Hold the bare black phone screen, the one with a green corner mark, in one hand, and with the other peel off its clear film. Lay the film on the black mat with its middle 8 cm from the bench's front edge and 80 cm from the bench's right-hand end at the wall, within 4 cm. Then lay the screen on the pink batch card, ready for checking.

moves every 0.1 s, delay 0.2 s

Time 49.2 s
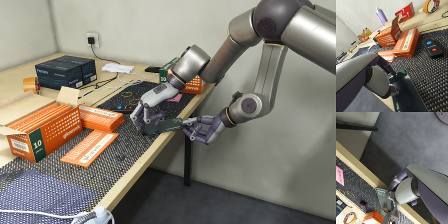C527 R512617458406503533507599509000t517544636i523557638m505556638r489528571 L483609450489599506591508540040t517471637i525424639m505406638r489469588

L501500498512501499500i500500498
L501500498512501499500i500504498
L500500498512501499500i499508498
L501500499508500500500
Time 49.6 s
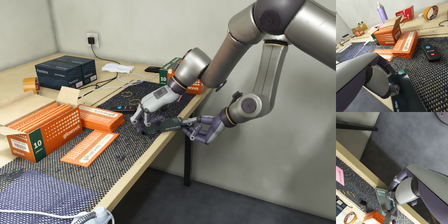C527 R512617458406503533507599509000t517544636i523557637m506556638r489528571 L483609450489597521592502540042t517471637i525420639m506406638r489469588

L501501499503500500500
hold
hold
Li500504499m500504500
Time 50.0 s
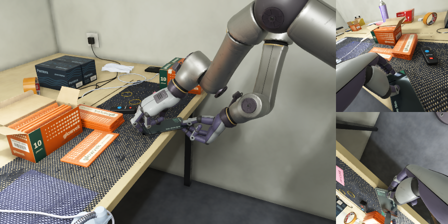C527 R512617458406503533507599509000t517544636i523557637m505556638r489528571 L484608450489593534592497539041t517471637i525422637m506406638r489469588

Li499509499m500512500
Li499508500m500512500
Li499507501m500510500
Li499507501m500512499
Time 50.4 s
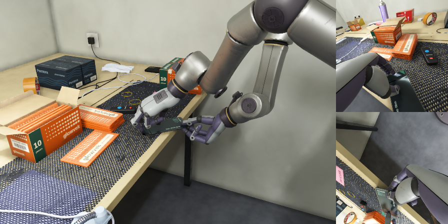C527 R512617458406503534507599509000t517544636i523557637m505556638r489528571 L484608450489593534592497539040t517471637i525422637m506408638r489469588

Li499507500m500513498
Li500506499m500515497
Li500500499m500515495
L503505501i501493499
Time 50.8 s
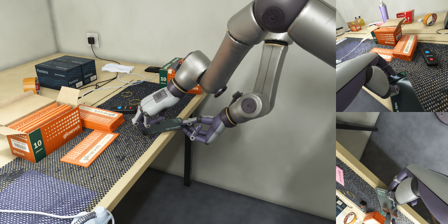C527 R512617458406504534507599509000t517544636i523557638m506556638r489528571 L483608450488593534592497539032t517471637i524428639m506417639r489469588

Li501493499m500509496
Lm500506496
Li501487502m500504497
Li501492499m500508498
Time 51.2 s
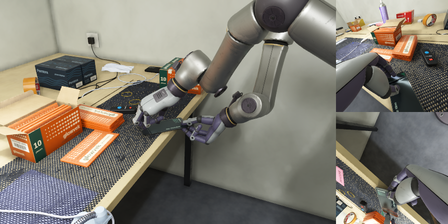C527 R512617458406504534507599509000t517544636i523557638m505556638r489528571 L483607450488593535592497539028t517471637i524431636m505422637r489469588

Li501492499m500510500
Lm500509500
Li501490499m500503501
Li501488500m500498502
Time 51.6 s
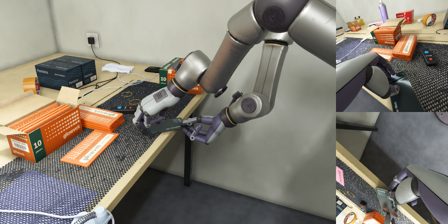C527 R512617458406504534507599509000t517544636i523557638m505556638r489528571 L483608450489593535592497539030t517471637i525423635m506426636r489469588

Li501489500
hold
Li500498500
hold
